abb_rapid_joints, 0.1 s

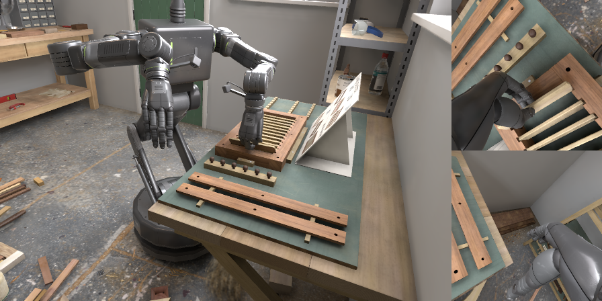R joints 97 54 -81 93 -121 83 -118, 591 -335 986, 0 0 -100, 91 -41 0, 96, tips 15 -12 123, 21 106 124, 4 106 125, -13 107 122, -28 104 102. L joints 85 0 -76 52 71 -91 -12, 556 2 859, -22 52 -83, -41 72 56, 0, tips 15 -39 124, 23 -55 125, 6 -55 125, -10 -43 56, -22 -42 51. Torso joints 240. Base. Camera 1270 -648 1333, -70 53 -47, 58 81 5
T_ROB_R: MoveAbsJ [97.3,54.1,-81.4,92.9,-120.9,82.7,-117.7], vmax, fine, tool0;
T_ROB_R: g_MoveTo 96.0;
T_ROB_R: Set_thumb [14.9,-12.1,123.1];
T_ROB_R: Set_index [21.1,105.7,124.2];
T_ROB_R: Set_middle [3.9,106.3,125.3];
T_ROB_R: Set_ring [-12.5,106.7,121.6];
T_ROB_R: Set_little [-28.2,104.4,102.2];
T_ROB_L: MoveAbsJ [85.0,0.3,-76.4,52.4,71.3,-90.8,-12.1], vmax, fine, tool0;
T_ROB_L: g_MoveTo 0.3;
T_ROB_L: Set_thumb [15.3,-39.3,123.9];
T_ROB_L: Set_index [23.2,-54.6,125.3];
T_ROB_L: Set_middle [6.0,-54.5,125.3];
T_ROB_L: Set_ring [-10.0,-43.2,55.8];
T_ROB_L: Set_little [-21.9,-41.9,50.9];
Set_torso [240.3];
Set_base [0.0,0.0,0.0];

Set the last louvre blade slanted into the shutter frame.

T_ROB_L: MoveAbsJ [84.2,0.8,-76.2,53.1,71.5,-90.8,-11.5], vmax, fine, tool0;
T_ROB_L: g_MoveTo 0.0;
T_ROB_L: Set_thumb [18.7,-79.2,99.9];
T_ROB_L: Set_index [18.1,-32.2,113.6];
T_ROB_L: Set_middle [4.6,-32.7,111.3];
T_ROB_L: Set_ring [-10.1,-43.4,55.6];
T_ROB_L: Set_little [-21.4,-41.5,51.3];
Set_base [0.1,-0.1,0.0];
